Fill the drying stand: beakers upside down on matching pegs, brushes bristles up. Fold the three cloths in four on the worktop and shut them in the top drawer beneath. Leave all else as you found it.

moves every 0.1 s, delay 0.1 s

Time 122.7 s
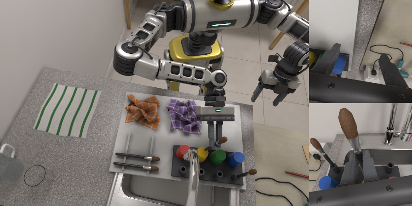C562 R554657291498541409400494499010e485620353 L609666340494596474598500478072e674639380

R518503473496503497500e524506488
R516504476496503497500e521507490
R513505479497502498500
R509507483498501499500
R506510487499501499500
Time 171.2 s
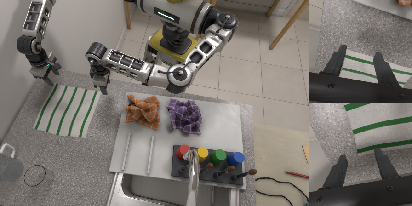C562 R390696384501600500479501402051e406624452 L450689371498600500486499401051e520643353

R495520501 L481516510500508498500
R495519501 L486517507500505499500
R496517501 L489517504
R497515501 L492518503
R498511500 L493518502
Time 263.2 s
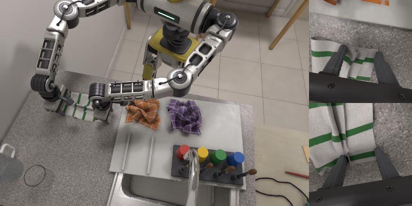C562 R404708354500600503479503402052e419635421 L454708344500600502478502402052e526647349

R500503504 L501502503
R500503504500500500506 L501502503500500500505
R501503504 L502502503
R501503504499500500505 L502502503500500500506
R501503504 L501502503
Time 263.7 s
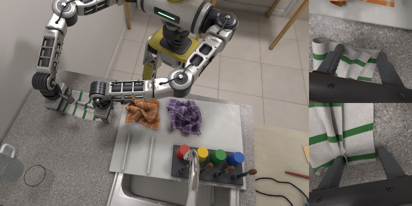C562 R404708356500600502479502402068e417634423 L455708346500600502478502403068e526647349

R500503503 L501502502
R500503502
hold
hold
hold
R499502501499500500500 L500499500
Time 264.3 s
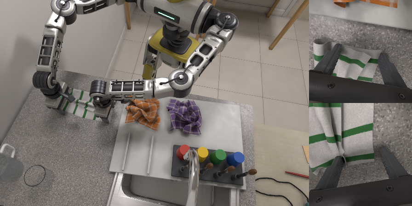C562 R404708357500600502479502402068e417633424 L455708347500600502478502403068e526647349

R499502501498500501500 L500495500
R500501500497500501500 L500489500
R500501500497500501500 L500486500499499500496
R499500500497500501500 L500487499
R500500501497500501497 L499491499499500500491
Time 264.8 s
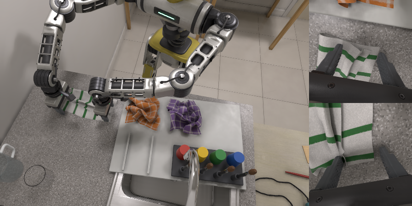C562 R404707357499600498479498402068e415632427 L455703347500600501479501402064e527645348

R500500501497500500500e497495507 L499495498
R500500501497500500493 L499498498498500501491
R500501503 L499500497497500501500
R501501503499500500494 L499500497497500500492
R501501504499500500500 L498500497498500500500
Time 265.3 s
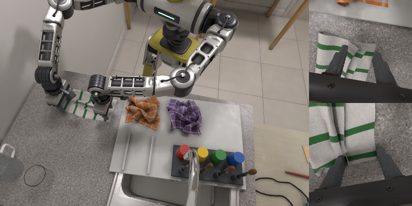C562 R405707358499600495479494402052e414630429 L454701345499600497478497402038e527643348

R501501504499500500493 L498500497498500501492
R501501504 L499500497498500501500
R501501503499500501494 L500500497498500501500
R501501504 L499503498
R501501504499500500493 L499506499499500500500
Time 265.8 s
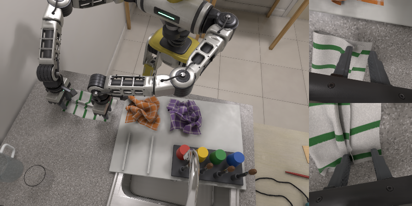C562 R405707360498600493479493403039e412630432 L454702344498600494479493403030e527643348

R500501504 L500509500
R501501503499500500497 L500509500500500500497
R501501503 L500509500500500500497
L500508500
R500501501 L500507500
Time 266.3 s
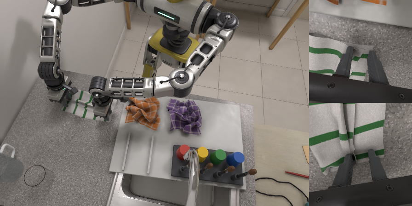C562 R405707362498600492479492403028e411629434 L454706344498600493478493403027e527646348

R500501501 L500506500
hold
hold
hold
R500501501500500500494 L500501501500500500495
R500501502500500500489 L500501502500500500490
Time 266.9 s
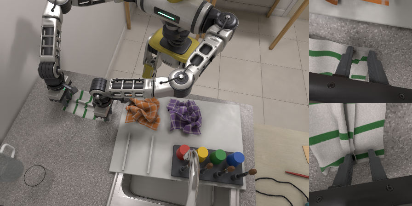C562 R405707362498600492479492403028e411629435 L454708344498600493478493403027e527646349

R500501502 L501501503e500497499
R501501503500500500494 L501501503500500500494
R501501503 L501501503
R501500503500500500497 L501500503500500500497
R501500503 L501501503
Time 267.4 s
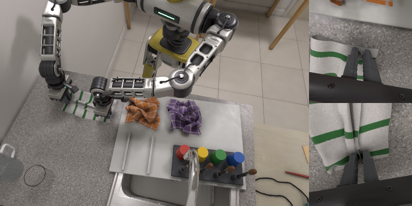C562 R406707364498600492479492403006e410629436 L454708346498600493478493403006e527646348

R500500503499501500495 L500501502500500500495
R500500502 L500501503
R501500502500500500500 L501501503
hold
R500500501
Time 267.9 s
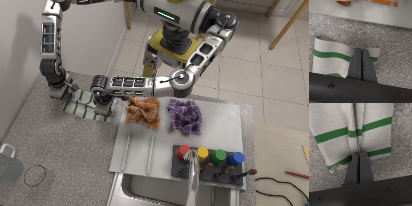C562 R406707365498600491478491403002e410628438 L454708347498600493478493403002e527646348

hold
hold
R500499500 L500499500
R500497500501500500500 L500497501501500499500
R500494500502500499500 L500494502
R500491500502500499500 L500491503502500500500
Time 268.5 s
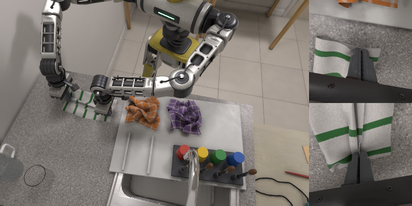C562 R406706365498600493478493403002e410628437 L455707347499600494478494403002e527645348

R500488501503500499500 L501489503503500500500
R500487501503500499500 L502488503503500499500
R500486500503500499500 L501487504502500499500
R500485500503500499500 L501486504502500499500
R500483501503500500500 L501485504502500499500
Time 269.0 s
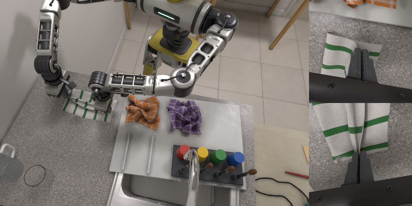C562 R406699366500600498478498402002e411625436 L455700349500600498478498402002e527643348

R500480501502500500500 L501483504502500500500
R501477501 L502480505
R501474502 L502477504
R501474502e502486503 L502477505
R500473501e503485502 L502477505
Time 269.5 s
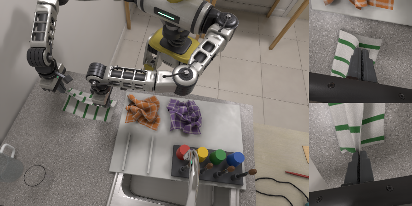C562 R406686366500600500478500402002e411619438 L456689352500600500478500402002e528638347

R501473501 L502477505
R501473502 L502477504e501485500
R500473502 L502477505
R500473502 L501476504
R501473501 L501475504
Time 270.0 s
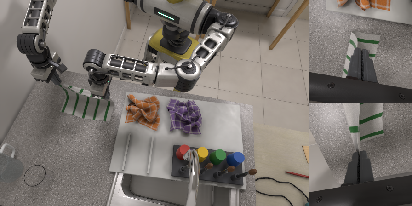C562 R406671367500600500478500402002e413613439 L457676354500600500478500402002e528630347

R501474501 L502475504
R501473501 L502474503
R501473501 L501474503
R500473501 L501473503
R500474502 L501474503
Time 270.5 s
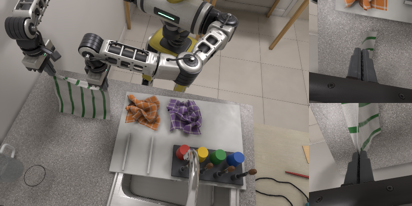C562 R407656368500600500478500402002e415608439 L457662356500600500478500402002e527624349

R501476502 L501476503e499484505
R501479501 L501480503e500482505
R500485500 L501486502e501485504
R500491500 L501491500e502490502
R500496500 Le501494501
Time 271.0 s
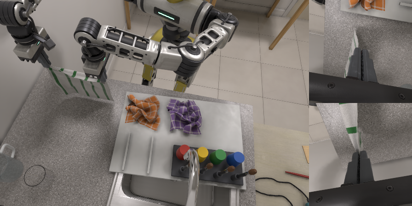C562 R407646368500600500478500402002e417604439 L458652357500600500478500402002e527616351

L500499500
hold
hold
L500500500
hold
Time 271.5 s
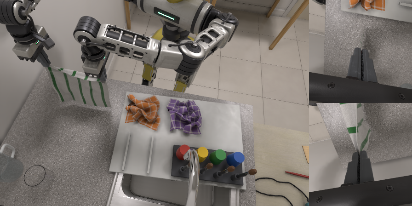C562 R407646368500600500478500402002e417604439 L458652357500600500478500402002e527615351

hold
hold
hold
hold
hold
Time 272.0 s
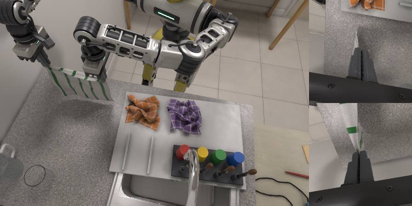C562 R407646368500600500478500402002e417604439 L458652357500600500478500402002e527615351

hold
hold
hold
hold
hold
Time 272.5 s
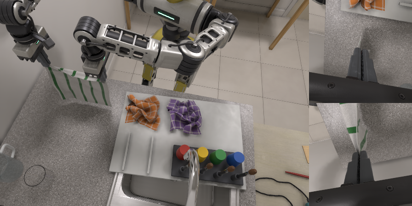C562 R407646368500600500478500402002e417604439 L458652357500600500478500402002e527615351

hold
hold
hold
hold
hold
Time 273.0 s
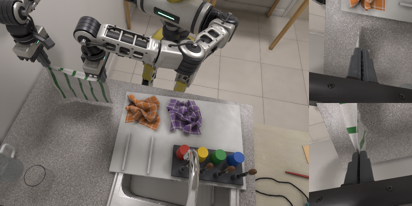C562 R407646368500600500478500402002e417604439 L458652357500600500478500402002e527615351

hold
hold
hold
hold
hold
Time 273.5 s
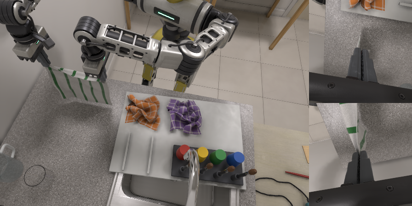C562 R407646368500600500478500402002e417604439 L458652357500600500478500402002e527615351

hold
hold
hold
hold
hold
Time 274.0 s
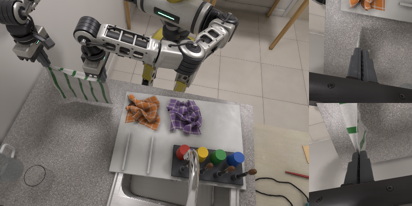C562 R407646368500600500478500402002e417604439 L458652357500600500478500402002e527615351

hold
hold
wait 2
R501500502500502500500 L499500499500502500500
R501500504500504500500 L497500498500504501500
R502500506500507500500 L495500497500507502500
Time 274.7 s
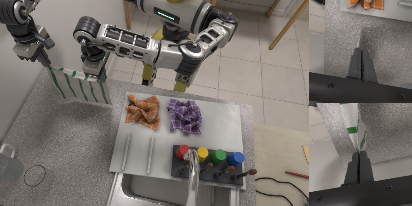C562 R407646369500600500476500403002e416604440 L457652357499600500475500403002e527615351

R504500509501510500500 L493500495500509503500
R505500511501512500500e499495512 L492500493499512504500
R505500513500514500500e498495515 L490500493499514505500
R506499513500514500500e498496516 L490500493499514506500
R505500514500514499500 L490500493499514506500
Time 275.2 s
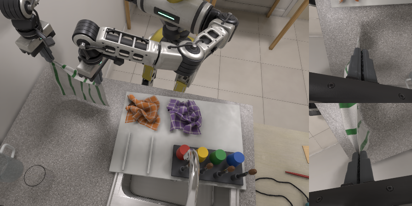C562 R410646375499600500454500411002e415602446 L453652353491600499455495411002e527616351

R506500513500515499500 L490500492500515505500
R506500513500515500500 L490500492500515505500
R505500513500515500500 L490500493499514505500
R505500513500514500500 L490500493499514505500
R506500513500514500500 L490500493499515505500
